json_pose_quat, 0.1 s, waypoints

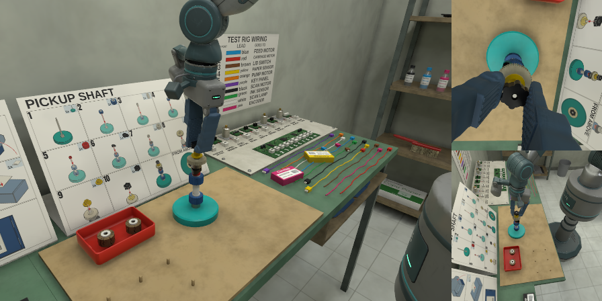R 633 128 988, 10 -4 -99, 91 -40 11, 25. Base. Camera 283 630 1248, 43 -80 -41, -87 -50 6
{"arm": {"position": [0.633, 0.128, 0.988], "rotation": [0.044, 0.836, 0.546, 0.031], "gripper": 0.025}, "base": [0.000, 0.000, 0.000]}

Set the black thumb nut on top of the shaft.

{"arm": {"position": [0.627, 0.122, 0.988], "rotation": [0.052, 0.971, 0.234, 0.014], "gripper": 0.022}, "base": [0.001, 0.001, 0.000]}
